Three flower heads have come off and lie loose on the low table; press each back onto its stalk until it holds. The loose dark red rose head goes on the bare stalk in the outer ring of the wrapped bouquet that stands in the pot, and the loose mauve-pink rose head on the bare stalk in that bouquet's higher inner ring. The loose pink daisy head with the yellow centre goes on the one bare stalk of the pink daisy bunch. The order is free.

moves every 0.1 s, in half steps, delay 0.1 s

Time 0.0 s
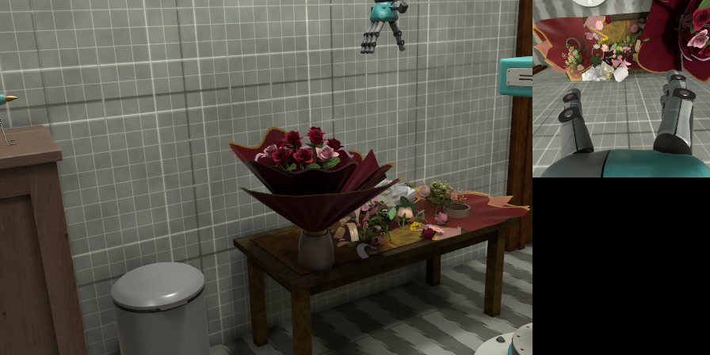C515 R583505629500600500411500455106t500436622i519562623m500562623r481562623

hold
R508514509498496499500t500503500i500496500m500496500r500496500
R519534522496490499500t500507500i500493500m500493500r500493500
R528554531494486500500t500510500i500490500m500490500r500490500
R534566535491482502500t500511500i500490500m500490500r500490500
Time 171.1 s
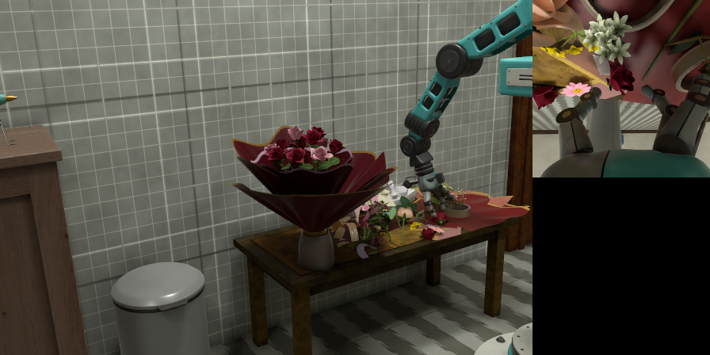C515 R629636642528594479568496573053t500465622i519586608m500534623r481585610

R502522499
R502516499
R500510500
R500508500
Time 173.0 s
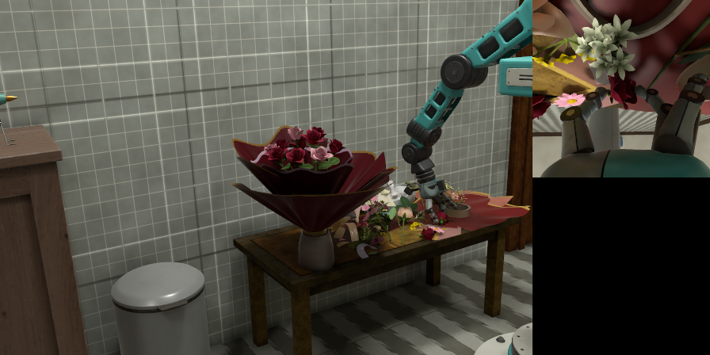C515 R630641641528594480567496574035t500473622i519584611m500524623r481584611

Rt500506499i500501499m500491498r500501499
Rt500510498i500498502m500485496r500498502
Ri500495504m500485496r500495504
Rt500511497i500494505m500485496r500494504
Rt500509498i500494504m500488497r500494504
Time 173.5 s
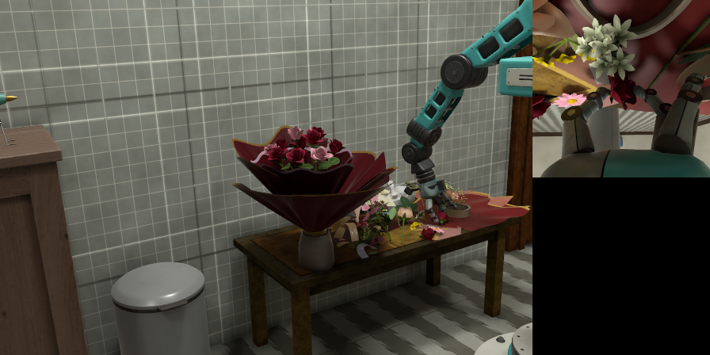C515 R630641641528594480567496574032t500475622i519582613m500522623r481582613

Rt500507498i500495503m500491498r500495503
Rt500505499m500494499r500494504
R500494500t500503500i500498501m500497500r500496502
R500480500t500502500m500498500r500499500
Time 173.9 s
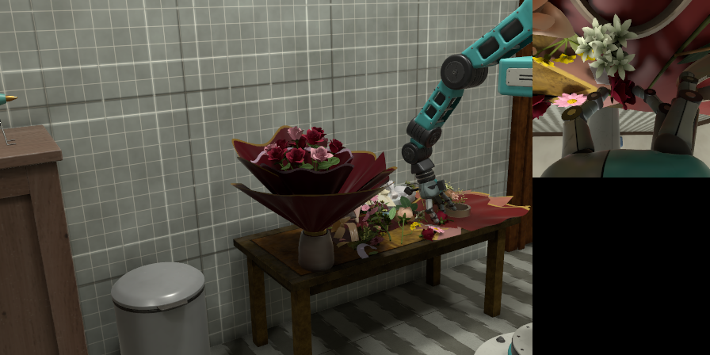C515 R630641641528594480567496574031t500476622i519575617m500521623r481575617

R500472500501500502500i500502499m500499500r500503498
R500474500503500503500t500501500i500504497r500506496
R502480501512500510500i500505496r500507496
R502490499529500523500i500505496m500499500r500506496
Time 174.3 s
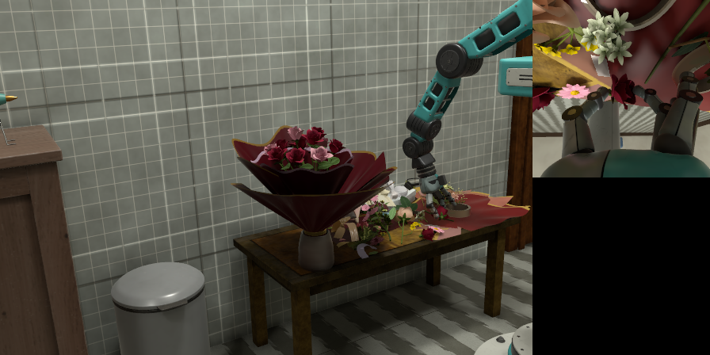C515 R630636641527594481567496574032t500475622i519576616m500522623r481575617

R503494497539502532500i500505497r500505496
R504496495544502536500i500504497
R504498495546502536500t500501500m500499500r500503498
R504498495547502539500i500502498
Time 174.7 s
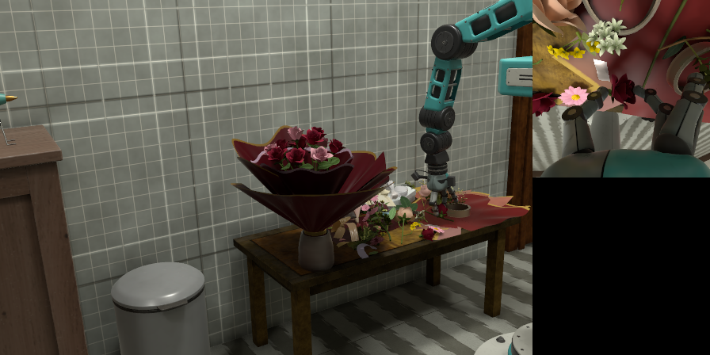C515 R630635641506600506569491571032t500475622i519583612m500523623r481581613

R503498497547502539500r500502499
R502500499547502539500r500501499
R502500499544502536500r500501499
R503502497537500530500r500501499
